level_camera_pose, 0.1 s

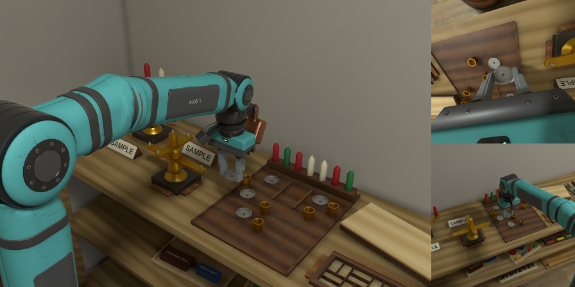R 29 652 956, 1 100 0, -77 1 64, 40. Camera 782, -1 51 86, 100 2 0
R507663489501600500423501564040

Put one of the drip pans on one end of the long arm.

R496657499500600500413500549001
